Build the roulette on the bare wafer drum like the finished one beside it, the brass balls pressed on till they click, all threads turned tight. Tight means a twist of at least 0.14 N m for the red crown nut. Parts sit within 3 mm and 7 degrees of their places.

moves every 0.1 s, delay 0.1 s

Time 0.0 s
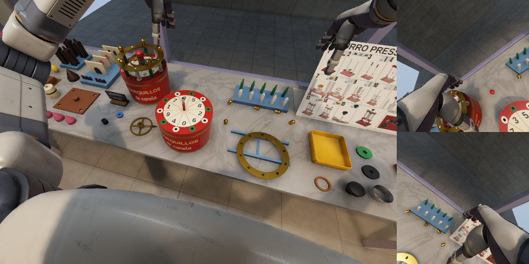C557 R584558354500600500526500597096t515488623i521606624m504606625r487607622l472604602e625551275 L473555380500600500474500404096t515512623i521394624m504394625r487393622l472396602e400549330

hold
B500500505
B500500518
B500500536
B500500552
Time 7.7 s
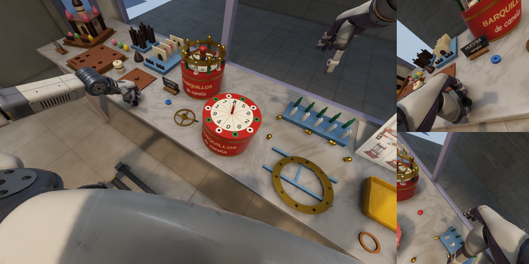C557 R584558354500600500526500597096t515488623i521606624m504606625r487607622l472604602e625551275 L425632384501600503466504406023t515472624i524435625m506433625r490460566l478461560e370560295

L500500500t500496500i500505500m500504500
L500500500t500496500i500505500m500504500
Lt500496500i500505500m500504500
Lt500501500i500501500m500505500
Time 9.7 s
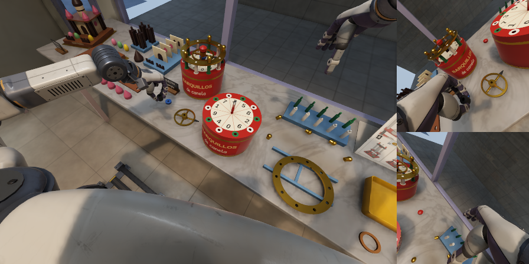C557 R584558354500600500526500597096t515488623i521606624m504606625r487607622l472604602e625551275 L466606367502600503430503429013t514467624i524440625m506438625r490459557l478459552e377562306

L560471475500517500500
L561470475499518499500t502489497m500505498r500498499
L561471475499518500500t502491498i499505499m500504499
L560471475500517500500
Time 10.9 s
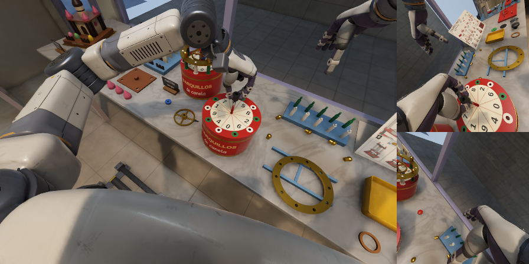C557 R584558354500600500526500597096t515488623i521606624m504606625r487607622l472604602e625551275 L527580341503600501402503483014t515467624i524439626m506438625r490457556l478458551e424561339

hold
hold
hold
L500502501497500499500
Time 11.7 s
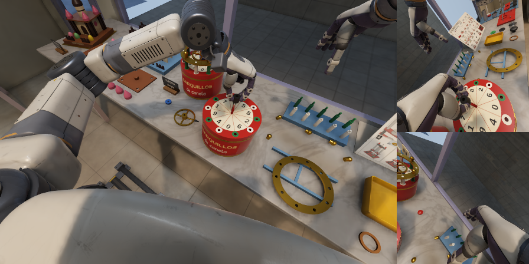C557 R584558354500600500526500597096t515488623i521606624m504606625r487607622l472604602e625551275 L527582341505600496402504483014t515467624i523439626m506438625r490457556l478458551e424563338

L500507500
L500500500t501488496i499507497m500505498
Lt502488496
hold
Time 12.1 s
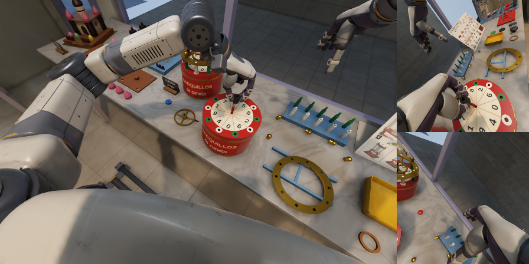C557 R584558354500600500526500597096t515488623i521606624m504606625r487607622l472604602e625551275 L527582341505600496402504483013t515467624i524440625m506438625r490457556l478458551e424563338

Li499507498
hold
hold
L500498500
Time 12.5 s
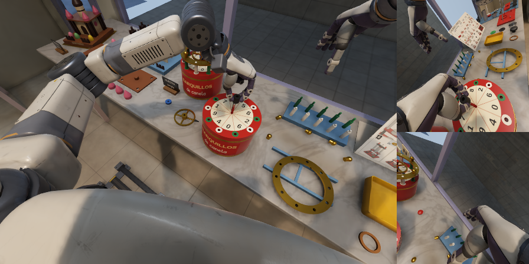C557 R584558354500600500526500597096t515488623i521606624m504606625r487607622l472604602e625551275 L527582341505600496402504483013t515467624i524439625m506438625r490457556l478458551e424563338

L500497500t501492498i499506498m500504499
L500497500
hold
hold
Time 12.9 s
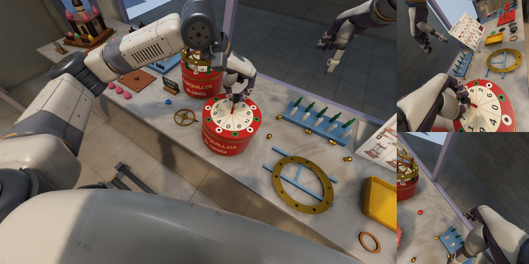C557 R584558354500600500526500597096t515488623i521606624m504606625r487607622l472604602e625551275 L527581341505600496402504483014t515468624i524440625m506438625r490457556l478458551e424562338

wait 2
L499501501
L499502501
hold
L500502500
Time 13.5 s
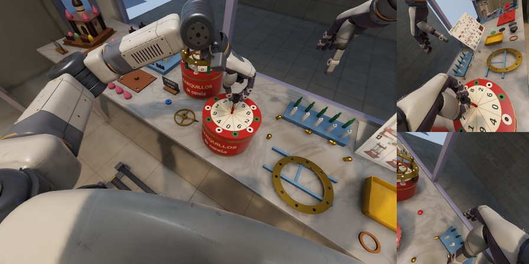C557 R584558354500600500526500597096t515488623i521606624m504606625r487607622l472604602e625551275 L527582341505600496402504483014t515468624i524440625m506438625r490457556l478458551e423563338

L500503500
L500503500
L500503500t502490498i498505499
L500504500
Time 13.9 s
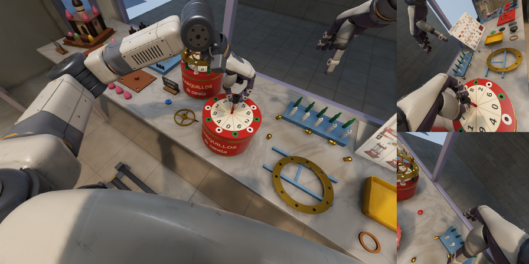C557 R584558354500600500526500597096t515488623i521606624m504606625r487607622l472604602e625551275 L527583341505600496402504483014t515468624i524440625m506438625r490457556l478458551e423563338

L500505500
L500505501
hold
hold
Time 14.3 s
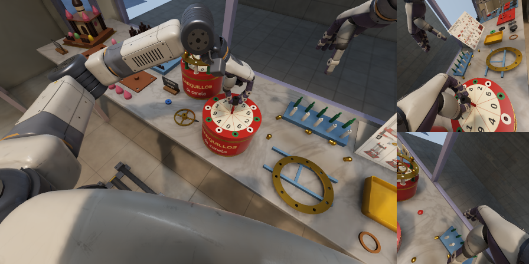C557 R584558354500600500526500597096t515488623i521606624m504606625r487607622l472604602e625551275 L527584341505600496402504483014t516468625i524439626m506438625r490457556l478458551e423564338

Lt501488496i499507498m500504498
Lt501487496m500505498
L500504500t501486495i499508497
L500512500
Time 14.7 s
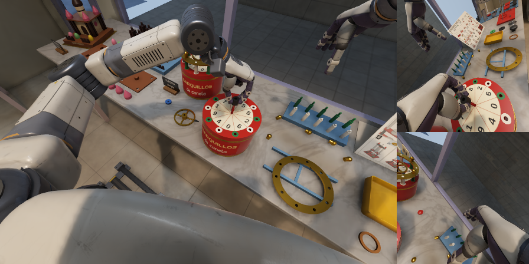C557 R584558354500600500526500597096t515488623i521606624m504606625r487607622l472604602e625551275 L527585341505600496402504483013t516467625i524439626m506439625r490457556l478458551e423564338

L500519501
L501523501
L501522501
L500521501
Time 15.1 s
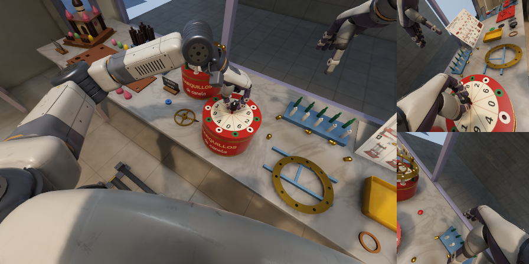C557 R584558354500600500526500597096t515488623i521606624m504606625r487607622l472604602e625551275 L527593341505600496402504483013t516468624i524440625m506439625r490457556l478458551e422569337

L500515501
L500508501
Lt500493498i499504499m500502499
L501500501t500501500i500501500m500500501
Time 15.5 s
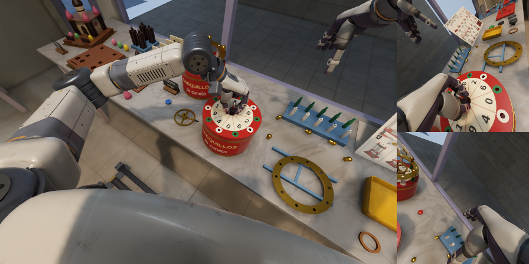C557 R584558354500600500526500597096t515488623i521606624m504606625r487607622l472604602e625551276 L527597341505600496402504483013t516468624i524440625m506439624r490457556l478458551e421571336

L501499501t500502500i500498500m500498500
Lt500504500i500496500m500496500
L500494500t500507500i500490500m500491500r500501502l500501501
L500485500t499508500i499490500r500503503l501503503
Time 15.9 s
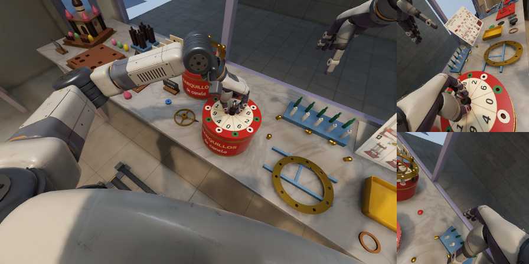C557 R584558354500600500526500597096t515488623i521606624m504606625r487607622l472604602e625551275 L527596341505600496402504483023t516472624i525435625m506435625r490457556l478459551e422570336

L500474499t499505500i499494500r500501505l501502505
L500466499r500501503l500501503
L500466500i500501500r500499505l500500502
L500473500r500501505l500500502
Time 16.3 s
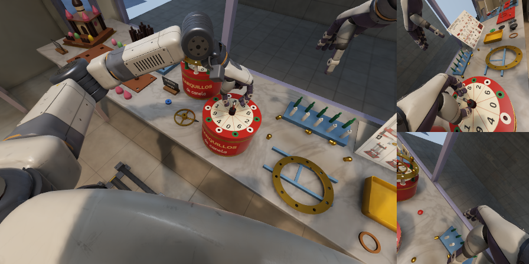C557 R584558354500600500526500597096t515488623i521606624m504606625r487607622l472604602e625551275 L527584341505600496402504483033t515477624i524429625m506429625r490459561l478461555e423564338

L500483500t500499500r500501505
hold
Ll500500502
hold
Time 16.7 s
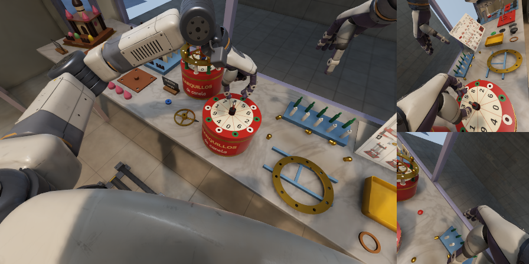C557 R584558354500600500526500597096t515488623i521606624m504606625r487607622l472604602e625551275 L527579341505600496402504483032t515477624i524430625m506429625r490460566l478461558e424562339

hold
Lt500501500i500498500m500501500
Lt500509501i499489502m499508496
Lt500521502i496477502m499524477
Lt500530499i494471499m499524462l501500501
Lt500527497i493476496m502515461
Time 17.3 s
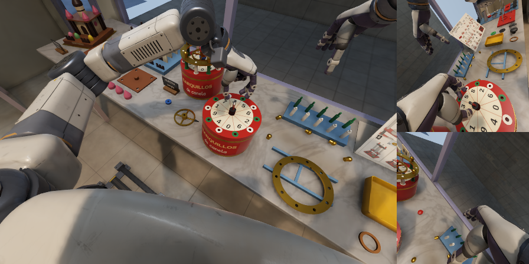C557 R584558354500600500526500597096t515488623i521606624m504606625r487607622l472604602e625551275 L527580341505600496402504483045t515490626i522413628m503447611r490460566l478461559e424562339

Li495487496m501503475
Lm500502489
Lm500501494
Lm500501496
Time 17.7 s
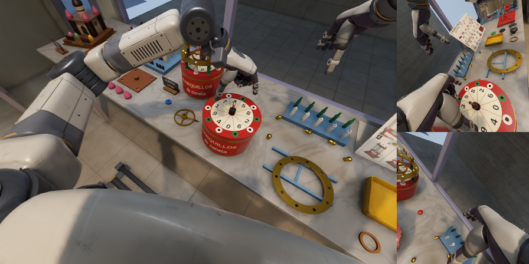C557 R584558354500600500526500597096t515488623i521606624m504606625r487607622l472604602e625551275 L527580341505600496402504483071t515512623i516395624m506456578r490460566l479461559e424562339

hold
hold
hold
hold
L490500507499494500500t500494502i499505502
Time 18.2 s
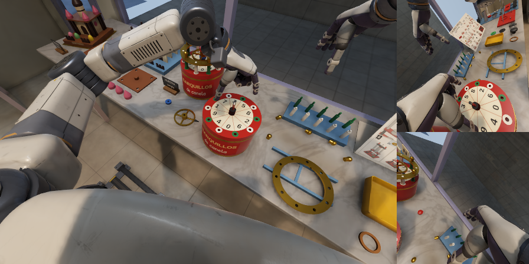C557 R584558354500600500526500597096t515488623i521606624m504606625r487607622l472604602e625551275 L527580341505600496402504483072t515512623i516395623m506456575r490460566l479461559e424562339

L479500516498486500500t500484501i499518497e478496494
L464500527496478499500t500483498e466495489
L454499533495472498500t500488496i500512494
L447500538495469498500t500492491i501512485
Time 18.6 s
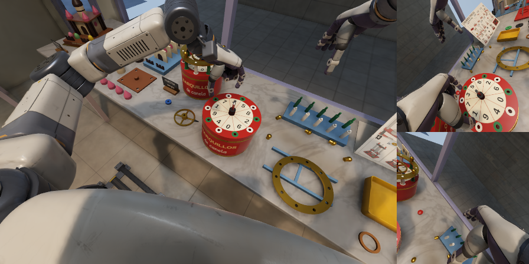C557 R584558354500600500526500597096t515488623i521606624m504606625r487607622l472604602e625551275 L514580351508599492410504456045t515495622i515413621m506456575r490460566l479461559e412561334

L445500540496469498500t501490485i502512487
L445502539496471498500t501489486i502510490
L445505539496472498500t500497498i500498501
L448516537496474498500t500495497i500503498m500500498r500500498l500500499
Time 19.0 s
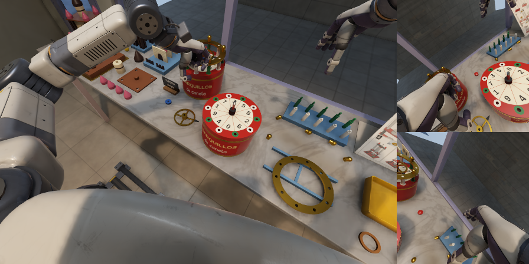C557 R584558354500600500526500597096t515488623i521606624m504606625r487607622l472604602e625551275 L492580367515598491437502423028t516484608i516425609m506456575r490460566l479461559e395561325

L452528535497475498500t500497498i500502499m500500499r499500500l500500501e474503478
L460542529498477498500t500498496i500501498l500500501e478507479
L466551524499480498500t500498498i500500501m500500501r500500501l500500501e483511481
L471558521499482498500t500498499i500503499m501500500r500500499l500500499e488515484
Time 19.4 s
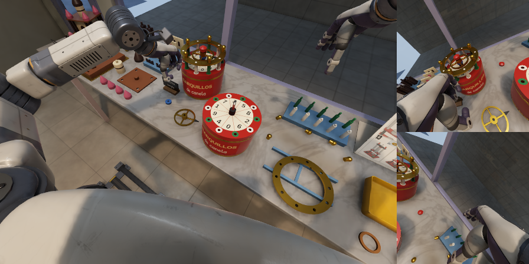C557 R584558354500600500526500597096t515488623i521606624m504606625r487607622l472604602e625551275 L475596380521598493465501406025t516481607i516426608m506456574r490460566l479461560e386564317

L472558520499482498500t500499500i500501500m500500501r501500500l500500499e491515486
L475558518499483498500
L478553515500486498500
L487544509500492499500
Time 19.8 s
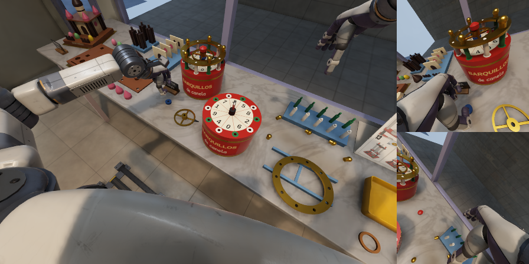C557 R584558354500600500526500597096t515488623i521606624m504606625r487607622l472604602e625551275 L464619387525597497488500401023t516480606i516427608m506456575r491460566l479461559e384570312

L494530504500496499500r499500500
L499516501
hold
hold
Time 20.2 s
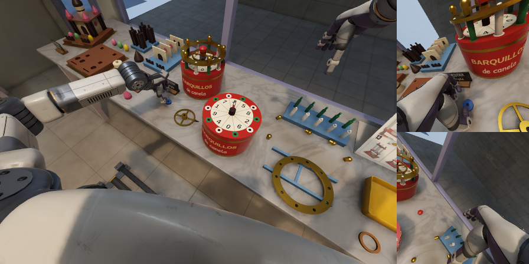C557 R584558354500600500526500597096t515488623i521606624m504606625r487607622l472604602e625551275 L463628388526596497491500400023t516480607i516427608m506456575r490460566l478461559e384573311

Ll500500501
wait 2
L501510499
L502520498l501500500
L502525498
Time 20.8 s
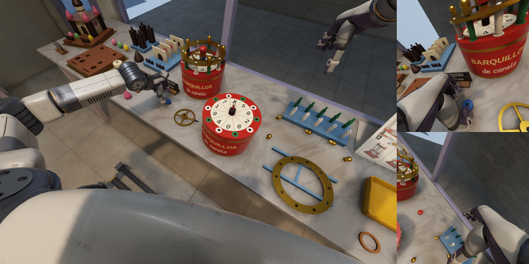C557 R584558354500600500526500597096t515488623i521606624m504606625r487607622l472604602e625551275 L463630388526597497491500400023t516480607i516427608m506456575r490460566l478461560e385575311

L501522499
L500514500
hold
hold
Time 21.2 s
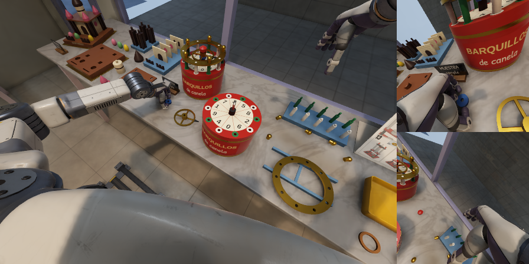C557 R584558354500600500526500597096t515488623i521606624m504606625r487607622l472604602e625551275 L463637388526597497491500400024t516480607i516427608m506456575r490460566l479461560e386577311

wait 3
L500501500t501499500
hold
Lt501495500i501505500
hold
Lt500495500i500505500
L500501500t500497500i500505500
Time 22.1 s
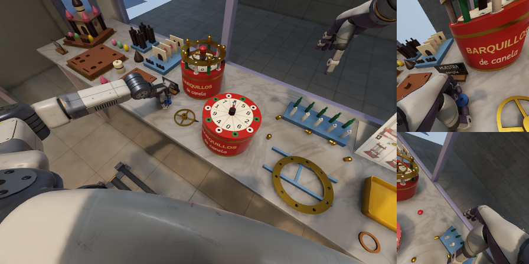C557 R584558354500600500526500597096t515488623i521606624m504606625r487607622l472604602e625551275 L463637388526597497491500400019t517477606i517430608m506456575r490460566l479461560e386577311

Li500505500
Lt500503500i501505500
Lt499501499i500501499
Lt500498499i501502498m500500498r500499498l500500498
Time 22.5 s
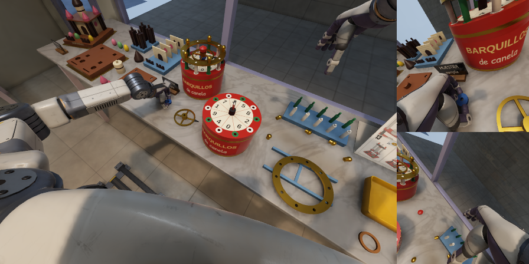C557 R584558354500600500526500597096t515488623i521606624m504606625r487607622l472604602e625551275 L463637388526597497491500400015t517475606i517435608m506457574r490460566l479461560e386577311

Lt500494499i500504498m500500497r500500497
L500501500m500500497l501500497
Lt501494499i501506499m500500497r500500497
Li501507498m500500497r500500497l501499497
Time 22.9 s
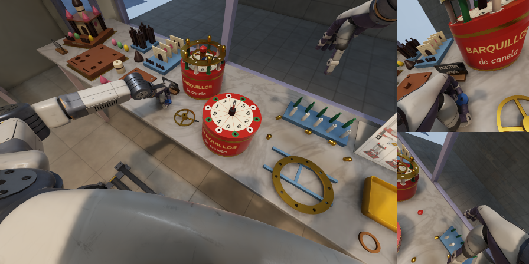C557 R584558354500600500526500597096t515488623i521606624m504606625r487607622l472604602e625551275 L463637388526597497491500400013t517474606i517435608m506457571r490460563l479461557e386577311

Lm500500497
Lm500500497r500500497l500500498
Lm500500497l500500498
Lt499495498m500500497r500499497l500500498
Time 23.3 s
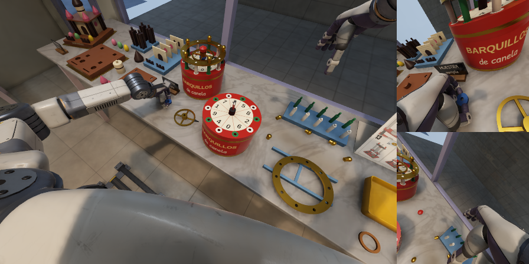C557 R584558354500600500526500597096t515488623i521606624m504606625r487607622l472604602e625551275 L463637388526597497491500400013t518473607i517435608m506456568r490460560l479460554e386577311

hold
Lm500500497r500499498l500499498
hold
L500498500
